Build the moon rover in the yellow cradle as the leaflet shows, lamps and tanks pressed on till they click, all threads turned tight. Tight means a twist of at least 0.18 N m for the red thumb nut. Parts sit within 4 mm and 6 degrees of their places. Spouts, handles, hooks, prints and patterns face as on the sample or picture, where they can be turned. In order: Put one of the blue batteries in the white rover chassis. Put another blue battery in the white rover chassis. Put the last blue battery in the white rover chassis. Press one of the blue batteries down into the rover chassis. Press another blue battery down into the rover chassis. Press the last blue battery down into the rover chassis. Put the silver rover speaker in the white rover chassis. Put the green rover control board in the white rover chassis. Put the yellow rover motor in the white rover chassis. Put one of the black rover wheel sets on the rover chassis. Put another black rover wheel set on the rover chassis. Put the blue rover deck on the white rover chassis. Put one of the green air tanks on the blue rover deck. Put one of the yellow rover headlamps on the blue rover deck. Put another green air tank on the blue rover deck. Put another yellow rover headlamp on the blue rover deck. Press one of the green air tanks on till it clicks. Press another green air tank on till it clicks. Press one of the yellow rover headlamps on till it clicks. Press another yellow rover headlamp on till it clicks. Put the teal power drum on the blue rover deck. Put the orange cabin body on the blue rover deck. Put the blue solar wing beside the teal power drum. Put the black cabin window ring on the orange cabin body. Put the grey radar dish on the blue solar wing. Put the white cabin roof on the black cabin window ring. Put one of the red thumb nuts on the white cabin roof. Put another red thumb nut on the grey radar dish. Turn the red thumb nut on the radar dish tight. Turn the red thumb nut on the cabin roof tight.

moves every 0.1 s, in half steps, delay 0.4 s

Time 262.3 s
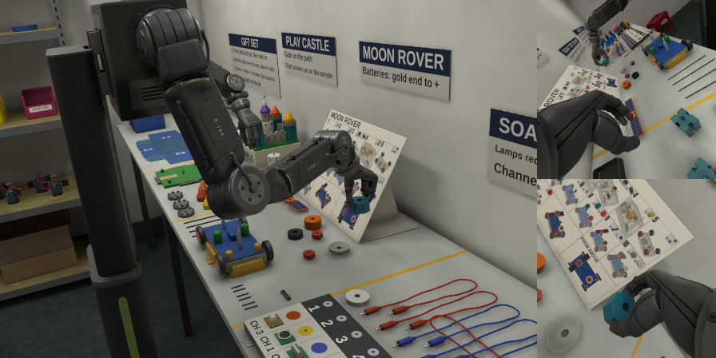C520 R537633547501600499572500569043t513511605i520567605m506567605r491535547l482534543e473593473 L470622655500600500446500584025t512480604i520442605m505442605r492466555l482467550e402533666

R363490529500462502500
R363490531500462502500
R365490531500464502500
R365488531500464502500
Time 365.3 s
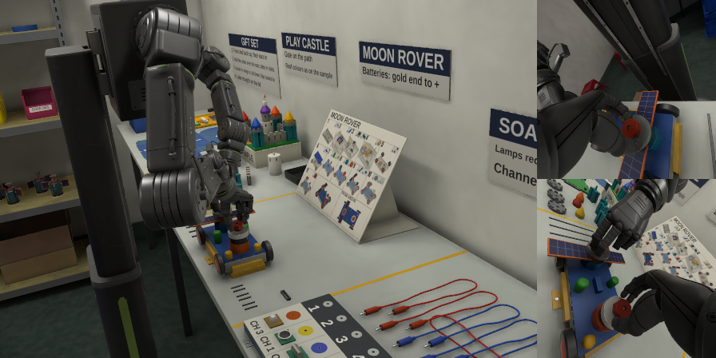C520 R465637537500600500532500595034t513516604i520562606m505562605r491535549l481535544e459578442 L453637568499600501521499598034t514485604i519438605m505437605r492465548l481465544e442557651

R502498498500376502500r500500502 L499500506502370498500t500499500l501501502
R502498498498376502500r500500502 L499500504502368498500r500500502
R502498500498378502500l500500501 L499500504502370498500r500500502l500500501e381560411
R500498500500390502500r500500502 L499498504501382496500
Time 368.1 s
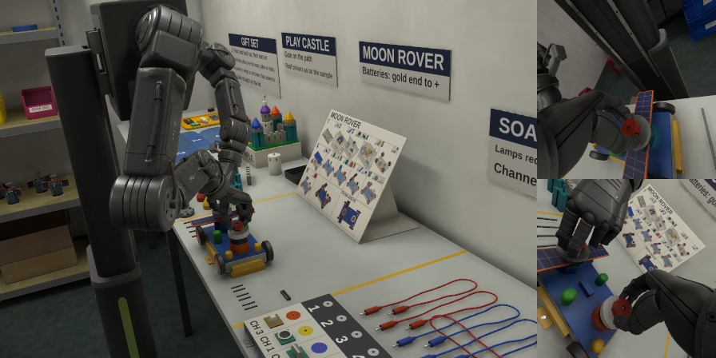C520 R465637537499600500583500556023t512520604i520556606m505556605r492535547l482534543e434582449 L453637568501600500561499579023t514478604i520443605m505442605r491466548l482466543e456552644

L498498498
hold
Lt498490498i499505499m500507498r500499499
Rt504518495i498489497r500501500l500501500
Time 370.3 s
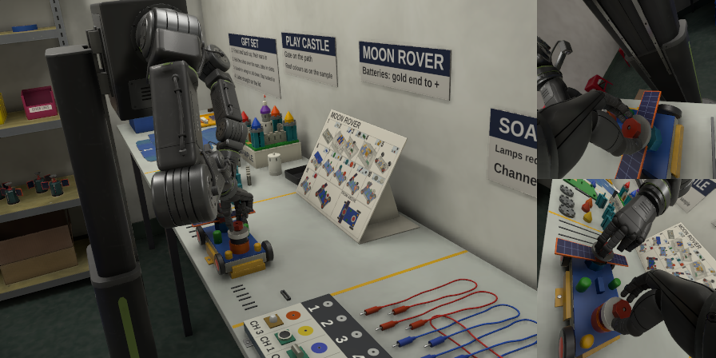C520 R465637538501600500525500597035t513515604i520563605m505563605r492535550l482534545e467576442 L453637568500600500515500599035t514485605i521437606m506437606r492464548l482466544e438558652

R504498497500378502500 L499500504502376498500t500499500
R502498500498380502500 L499500504502378498500l500500501e380558424
R502498500498392502500 L499500504502388498500r500500501l501500501
R500496500498406502500t500502500i500498500m500497500 L498498502502402498500t500497500i500503500m499504500l501500503
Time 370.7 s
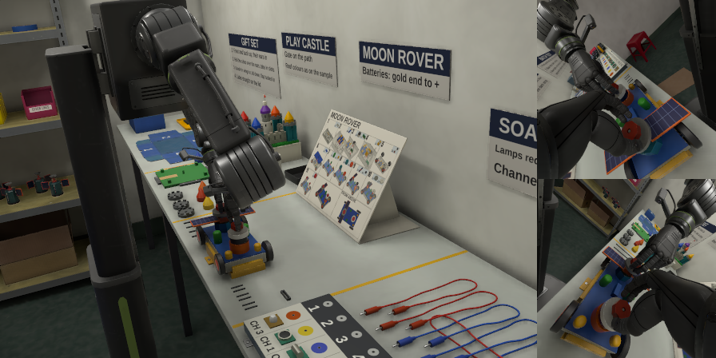C520 R465637537501600500457501590035t513515604i520563605m505563605r492534554l482533549e492570449 L453637567499600499448500585036t513485605i520437606m506436606r492465553l482467547e409569650

R498496500500424502500t500505500i500496500m500495500 L498498500502422498500t500494500i500506500m499506500
R498498500500440502500m500495500 L496498501502438498500m500506500
R498498500500462502500t500504500i500496500m500495500 L496500501502460500500t500495500i500505500m500505500
R498500500498484500500t500499500i500496500 L498500498502484500500t500495498i500502499m500503498l500500499e496508486
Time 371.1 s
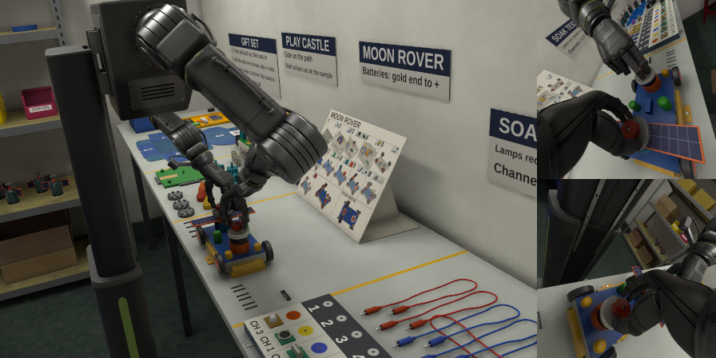C520 R465637537501600500411501546035t513516604i520563605m505563605r492534555l482533550e505567463 L453637568499600499406499535035t513485605i520437606m506436606r492466555l482467548e392578638

R498500500498520500500t500502499i499500500m500498499 L498500498502522500500t501488497i499505498m500506497r500500498l500500498
R498500498500556500500t500509498i499498499m500496498r500500499l500500499 L498500498502558500500t502482494i499508497m500509496
R500500498500592500500t501515497i499496499m500494498r500500497l501500498 L498500500502592500500t502483495i499508498r500500498l500500498
R497500496500616500500t502517496i500494499m500494498 L498498500500616500500t501483495r500500498l501500498
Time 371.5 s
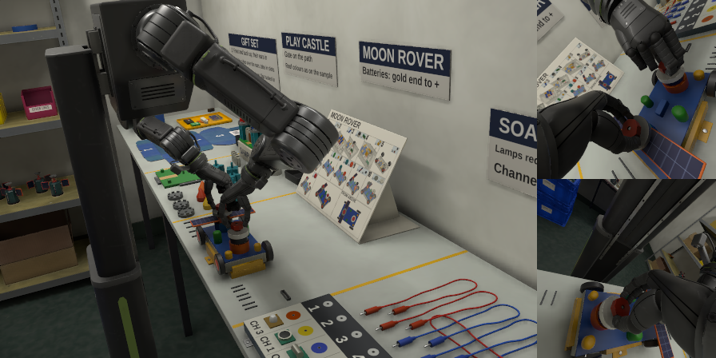C520 R465637537500600501401500515027t513519605i520559605m505558606r492534555l482533550e508568470 L453637568500600499400500502026t512481605i520442606m505442606r492466555l482467550e386582631

R498498498502630500500t503517496i500493499m500493498l501500498 L498498498500630500500r500500498e612436594
R496498499502634500500r500500498l500500498 L498498498498636500500r500500498l501500498
R496498499502636500500r500500498l500500498 L498498498498638500500r500500498l500500498
R496498499504638499500m499494498r500500498l500500498 L500498500496638501500
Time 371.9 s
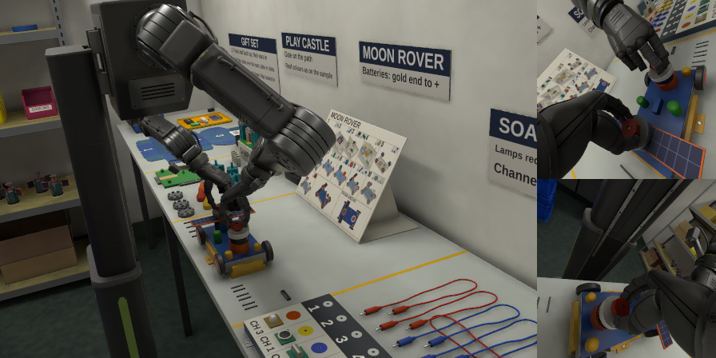C520 R465637537500600499412500547024t512520604i519558605m505556605r492534554l482533549e503568460 L453637568500600501407499536023t514479604i520443605m505442605r492466553l482467548e395576642

R496498499504638499500i499495499r500500498l500500498 L500496500498638500500i499505499r500500498l500500498
R496498499504640497500t506518495i499496499m499495498r500500498 L501498504500636500500e710412485
R496498499502640498500 L503498504500638500500e684432459
R496498499502638498500r499501498l500501499 L503498504500636502500t499481495i500503499m499505499r499499498l500499499
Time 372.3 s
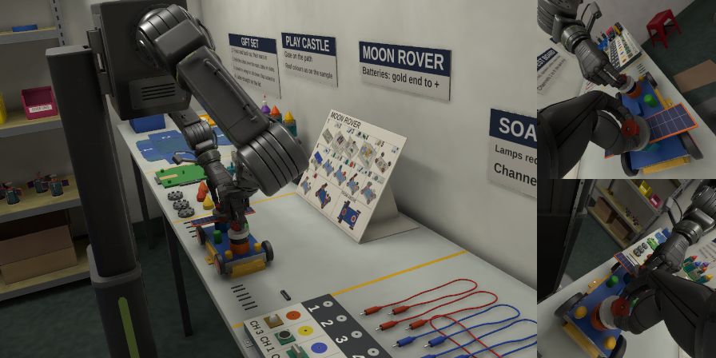C520 R465637537500600498468501595023t511520604i520556605m506555605r492534551l482533546e484572445 L452637568500600501459499591023t513480604i520445604m505444605r492466550l483467546e419565653

R496498499502626498500 L502498502498624502500
R496498499500606498500 L500498500498604502500
R496498499500572498500 L500498498498570502500t496483495i499506498m500507497r500499499l500499499
Rt507517495i499494498r500501499l500501499
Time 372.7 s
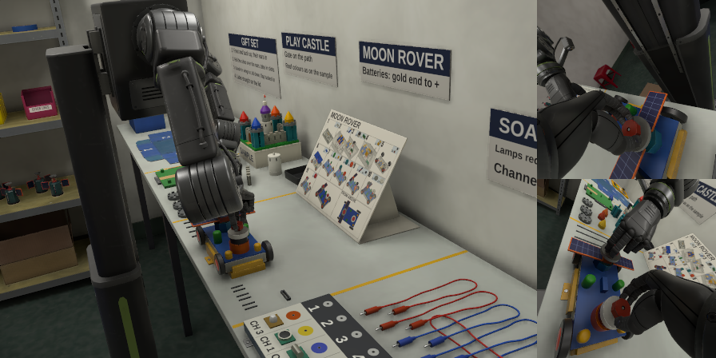C520 R465637537499600500544501590023t510520604i520556605m504555605r492534549l482533545e455580443 L452638568501600501535499594023t516480604i520445605m505444604r492466549l482467544e449554648

hold
hold
hold
Lt495484495r500499500
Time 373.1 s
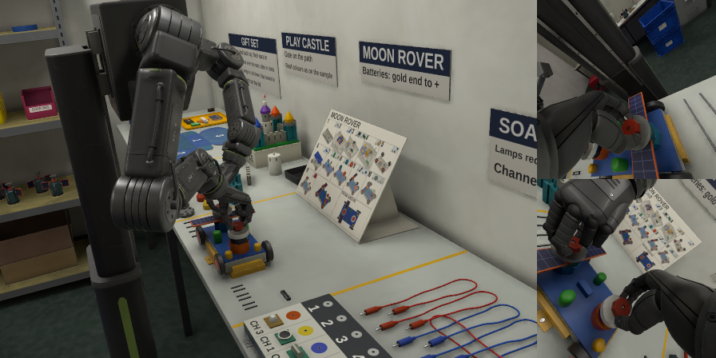C520 R465637537499600500584501554023t511521604i520557605m504556605r491535548l482534544e435583450 L453637568500600500578500562022t516479604i520443605m505443605r491465547l482465543e460553640

R496498503500496500500t503508498i500496499m500497499 L499498496500498500500t497492498i500503499m500504499
R496498503500488500500t499500500i500499500m500499500 L499498496500490500500t501500500i500500501m500501500r500501500
R496498503500482500500t500499500i500501500m500501500 L499498496500482500500t500501500i500499500m500499500r500501500
R496498503500478500500t500499500i500502500m500502500 L500498498500478500500t500501500i500498500m500498500
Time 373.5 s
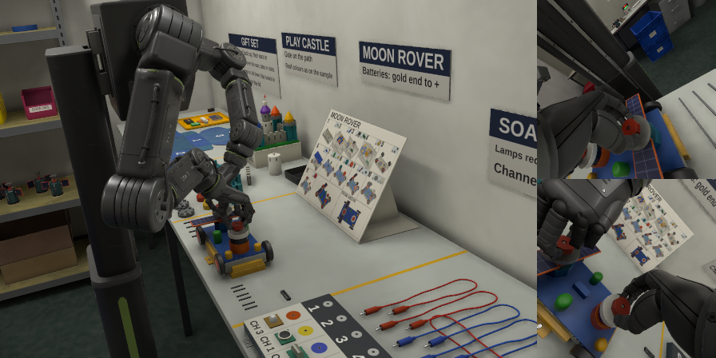C520 R465637537500600500586500550023t512521604i519558605m504556605r491535547l482535543e434583450 L453637569500600500580500560022t515479604i520443605m505443605r492464547l482465543e460553640

R498498500500466500500t501498500i500502500m500502500 L498500498500466500500t499502500m500498500
R498500500500446500500t501498500i500503500m500503500 L498500500500446498500t499502500i500498500m500497500
R498500500500422500500t500497500m500503500 L498500500500420498500t500503500i499497500e440502545
R498500500500398500500t500498500i500501500 L498500500500396498500
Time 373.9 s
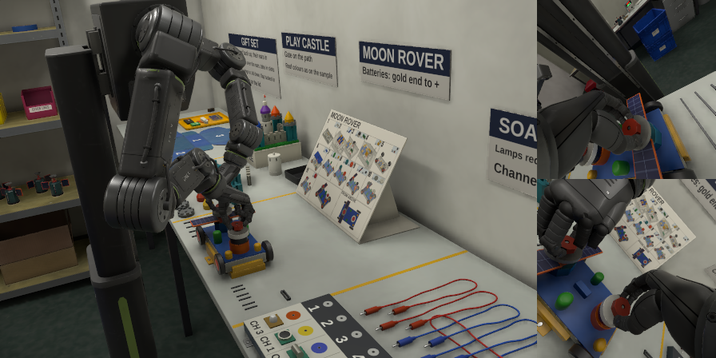C520 R465637537500600500583500556026t512519604i519559605m504558605r491535547l482535543e437583449 L453637568500600500576500565026t516480604i520442605m505442605r492465547l482465543e459553641

R500500498500382500500t500498500m501502500r500498502l500500502 L496498499498382500500t499502500i500499500m500499500r500500501l500501501
R500498498500374502500r500499505l500499503 L495498497496374501500t498501500m500499500r500501503l500502504
R501498496500372502500i500501500r500499505 L496498499498370500500i500499500m500499500l500501503
R501498496500372502500 L496498503500368498500t498500500r500501506
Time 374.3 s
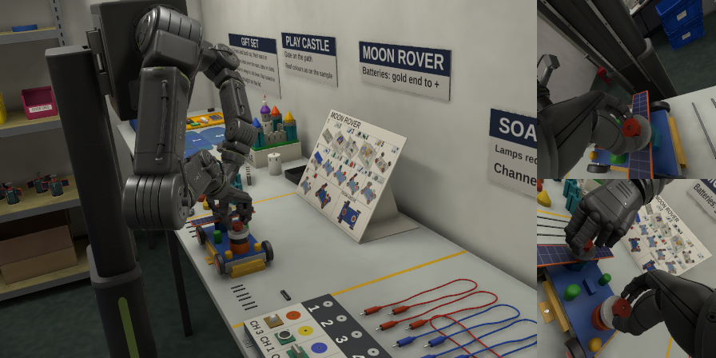C520 R465637537500600500560500580032t512517604i519562605m504561605r491535547l482535543e452580443 L453637568500600501551499586031t515483604i520439605m505439605r492465547l482465543e450554648

R501498496500370502500r500500503l500500501 L497498505500366498500l500500501
R502498498500370502500l500500501 L499500506502364498500l500500501
R504498497500370502500l500500501 L499500506502364498500l500500501
R502498498500370502500r500500501l500500501 L501500504502364498500r500500501l500500501e373564410
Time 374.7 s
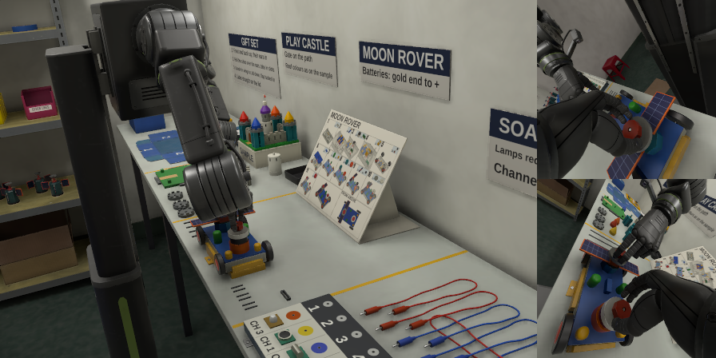C520 R465637537501600499492501600034t512516604i519562605m505563605r492534552l481534546e480573444 L453637567499600500482500598035t514485604i520438605m505437605r492466550l482467546e423564653

R502496500498376502500r500500501l500500501 L499498504502372498500r500500501l500500501
R500496500498390502500r500500501l500500501 L498498502501386496500r500500501l500500501
R500496500498408502500t500505500i500496500m500495500r500500501l501499503 L498498502504406497500t500495500i500504500m500505500r500500501l501501503
R498498500498426502500 L496500501504426497500
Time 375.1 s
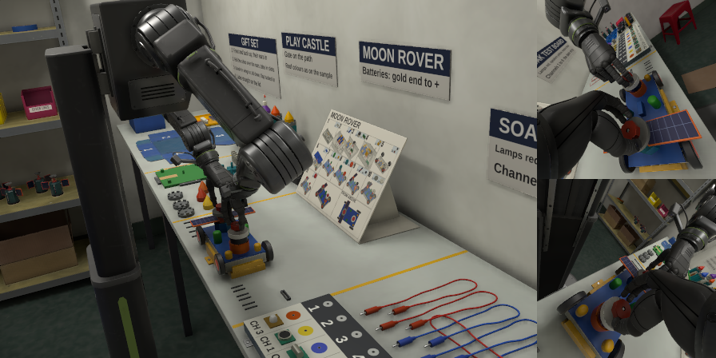C520 R465637537501600500427501569035t512515604i519563605m505563605r492534554l481534547e501568458 L453637568498600499419499559034t513485604i520437605m505437605r492466554l481466547e397575643

R498498500498448502500i500496500m500495500 L496500499502448500500t500495500i500504500m500505500
Rt500503500i500496500m500496500 L498500498502470500500t500501500i500504500m500504500
R498500498500502500500t500499500i501500500m500499499 L498500498502502500500t500497499i500501500m500502499e486502488
R498500498500536500500t500507499i500497500m500496499r500500499l500500499 L498500498502536500500t501490498i499503499m500505498r500500498l500499498
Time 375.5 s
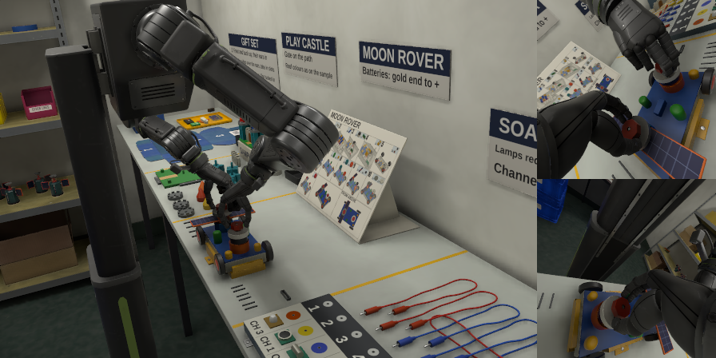C520 R465637537501600501401501515030t512518604i519561605m505560605r492534555l482533549e509567472 L453637568500600499400500500030t513482604i520439605m505440605r492466555l482467549e385583629

R498500498500568498500t501514497i499494499m500494498r500500497l500500498 L498500498502570500500t502482496i499505499m500507497l501500498
R498500498500596500500t502518495i499492498m500492497l501500498 L498500500500598500500t502482495i499507498m500508497r500500497l501500498
R498500498500614500500l501500498 L498500500500616500500i499508498m500509497l501500498
R498500498502622500500t504518495i499492498m500492497r500500498l501500498 L498498500498624500500t500483495r500500498l500500498
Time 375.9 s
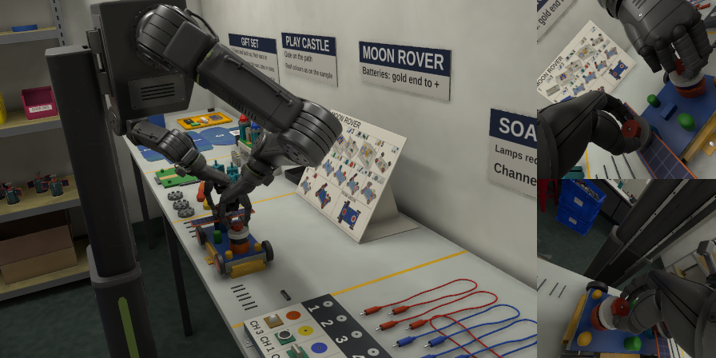C520 R465637537500600500400500501027t513519604i520559605m505558605r492534556l482533550e510567473 L453637568500600500401500487026t512481604i520442605m505442605r492466555l482467550e383584626

R498498498502626500500m500492498r500500498 L498498500498626500500m500509497r500500498l500500498e616438595
R496498499502626500500r500500498l500500498 L498498500498626500500r500500498l500500498
R495498497502626500500r500500498l500500498 L498498500498626500500
R495498497504626499500 L500498500498628500500i500505499r500500498l500500498
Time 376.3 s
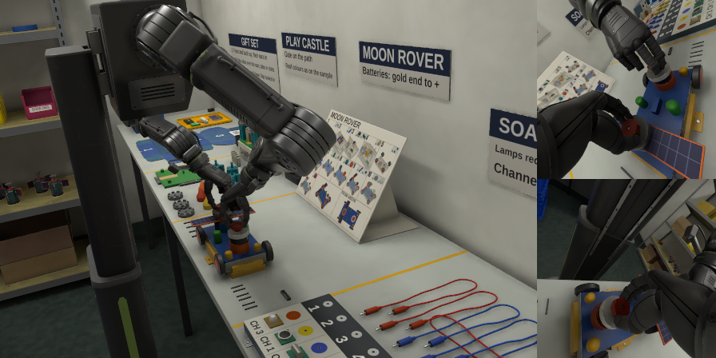C520 R465637537501600499415501552023t511521604i520557605m505556604r492534553l483533548e502567459 L453637568500600501409500541023t514479604i519443605m505443605r492466553l483467547e393576641

R496498499504628499500r500500498l500500498 L500498500498628500500
R496498499504628499500 L500498502500628500500
R496498499502628498500 L500498502500628500500t499481495m500507498r500499498l500499499
R496498499502630498500t507519495i499495499m500494498r500501499l500501499 L500498502500628502500
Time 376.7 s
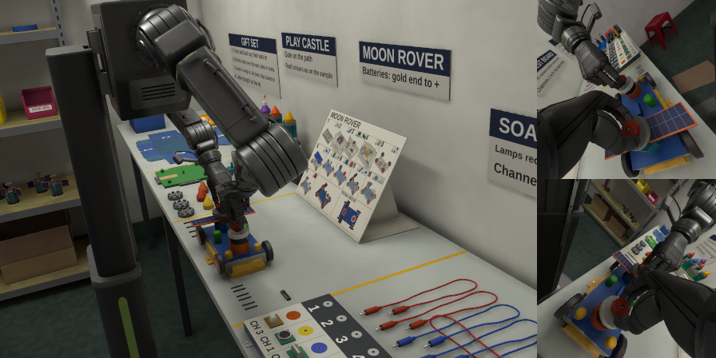C520 R465637537500600499470501595023t511520604i520556605m505555605r492534550l482533545e485572445 L452637568500600500459500591023t513480604i519444604m505444605r492467550l482467545e416567652

R496498499502622498500e327540534 L500498502500622502500
R496498499500608498500 L500498500500608502500
R496498499500582498500t508519495i499493498m499493497r500501499l500501499 L500498500498582502500t497482495r499499499l500499500
R496498501500550498500 L500498500498548502500
